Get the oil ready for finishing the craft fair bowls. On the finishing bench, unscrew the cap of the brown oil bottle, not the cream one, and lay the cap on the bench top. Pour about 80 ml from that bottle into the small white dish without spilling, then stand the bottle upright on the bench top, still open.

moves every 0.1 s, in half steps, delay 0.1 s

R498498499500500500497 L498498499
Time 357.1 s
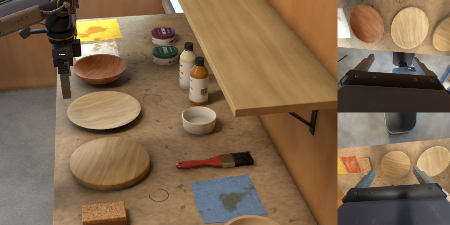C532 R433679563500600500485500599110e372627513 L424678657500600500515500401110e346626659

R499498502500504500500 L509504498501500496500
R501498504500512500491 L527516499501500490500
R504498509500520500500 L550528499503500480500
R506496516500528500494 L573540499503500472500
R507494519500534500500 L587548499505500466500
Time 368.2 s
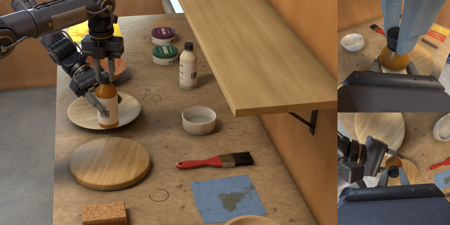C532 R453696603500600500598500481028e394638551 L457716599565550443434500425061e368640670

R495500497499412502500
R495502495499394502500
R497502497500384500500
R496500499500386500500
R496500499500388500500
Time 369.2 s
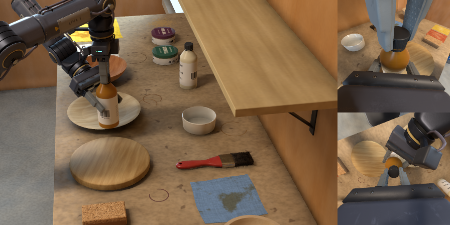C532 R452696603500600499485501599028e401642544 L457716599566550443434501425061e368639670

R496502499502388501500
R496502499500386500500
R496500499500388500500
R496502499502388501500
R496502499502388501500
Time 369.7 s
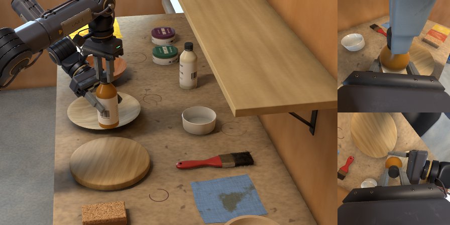C532 R452696603501600499407501538028e404645541 L457716599565550443434501425061e368639670

R496502499500386500500e519520491
R496502501500388500500
R496502501501388502500
R496502499501386502500
R496502499502388501500
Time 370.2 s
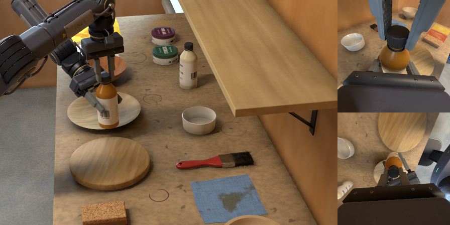C532 R453696603501600500421500438028e408649539 L457717599565550443434501425061e368640670

R496502499502390501500
R496502499499392502500
R496502501499406502500e515518498
R496502501501426502500
R496498499502456501500
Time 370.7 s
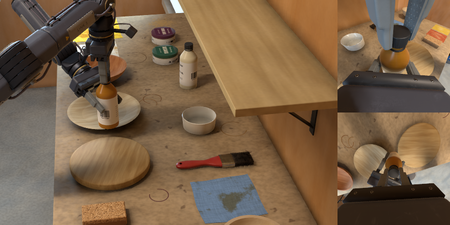C532 R453696603500600500503500400028e411652538 L457717599565550443434500425061e368640670

R496492499
R496486499
R496484499
hold
hold
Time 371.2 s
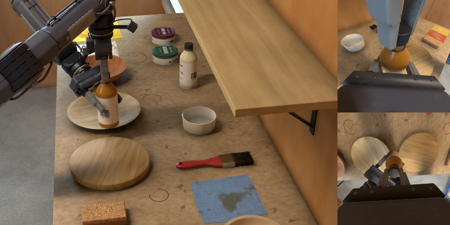C532 R452693603500600500515500401028e410651538 L457716599565550443434501425061e368640670

hold
R496486499
R499472498
R508468486500504500500
R523476467498508499500 L500498500
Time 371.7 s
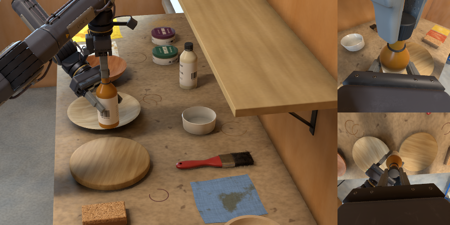C532 R453690603500600501515501401028e410650539 L457716599565550443434500425061e368640671

R536490450500510500500 L513500506504500499500
R545504440500512500500 L531500515511500499500
R548518436500514500500 L553498527515500498500
R547528440500514500500 L572496542519498497500e540580560
R544540445500514500500 L582498549522498496500e540564529
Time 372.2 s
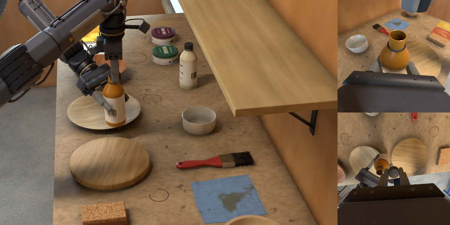C532 R464690589500600500504500400028e412652533 L466717604566554448434507425061e374653682

R540550444498516499500 L589496547526498495500e545554508
R534556451498514499500 L590498549526498495500
R530560456501514498500e517526467 L590494549527498493500
R532566459501514498500 L592496552527498493500
R532564459500514500500 L590496549526498495500
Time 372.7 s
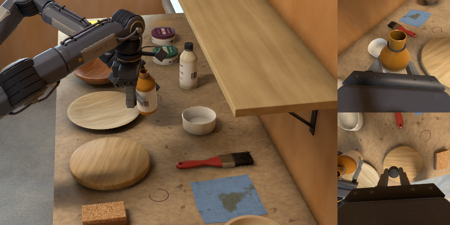C532 R474705576500600500491500400028e415658524 L490717617569562463436528428061e387666681

R529562460500514500500 L590496549528498495500
R530564458501514498500 L592494550529498493500
R530566456501514498500 L590498549531498494500
R530564458500514500500 L585504548533496492500
R529564460500514500500 L568514539535496493500
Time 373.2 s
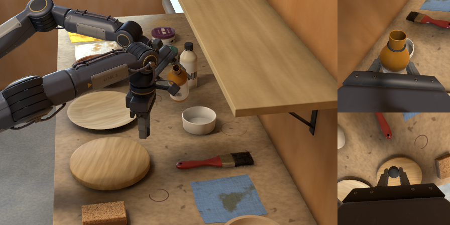C532 R483723565500600500478500402028e419666519 L515717631572567480438548438061e400676669

R529564460500514500500 L554522531538498491500e538534444
R526564466500514500500 L539528523538498491500
R520564472500512500500 L530532520538498491500
R508556486501510498500 L522530516535498493500
R501544496501508498500 L517524513529498493500
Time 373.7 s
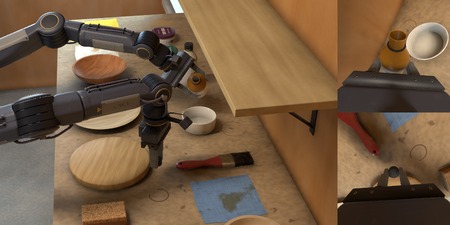C532 R490739557499600500467500406028e422673517 L527725639575566502442567454061e407681659

R498532499e509522498 L512516508522498496500
R498522499500500500524e507520498 L507508504516500496500
R496510499500500500500 L502502501
L498498501502500499500
hold
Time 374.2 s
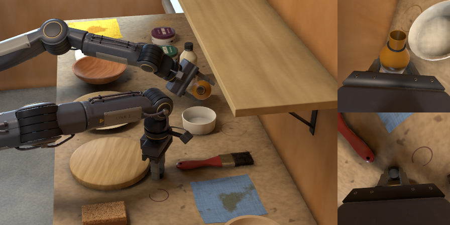C532 R490747556500600500464500407034e423677516 L531730641578562514445576466061e409684653

R498500499
hold
R498496501
R498482501
R498460501500500500505
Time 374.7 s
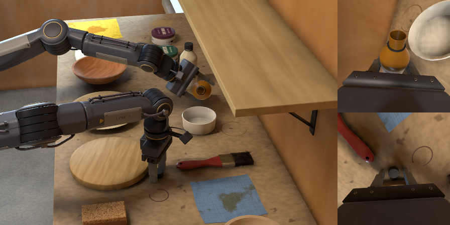C532 R490747556500600500464500407052e423676516 L531730641577562514445576466061e409684653

R498432499
R498414499500500500511
R498410501
R498416501500500500503
R498434501
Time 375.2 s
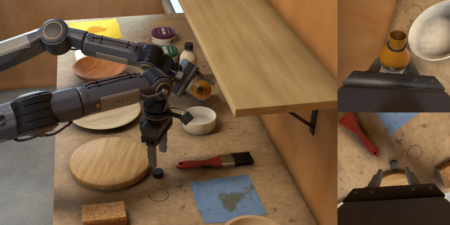C532 R491728556500600500464500407066e421669520 L530730641577562514445576466061e409684653

R496458499
R496478499
hold
hold
hold
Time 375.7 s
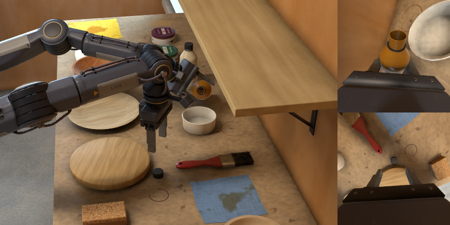C532 R490720556500600500464500407066e420667521 L531730641577562514445576466061e409684653

hold
hold
L496498501
hold
hold
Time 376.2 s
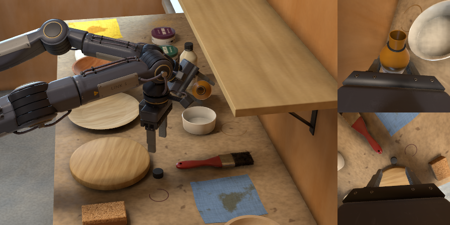C532 R490720556500600500464500407066e420667521 L530730641577562514445576466061e409684653

L496496501
hold
L496498501502500499500
L497500503507500498500
L497502505513500499500
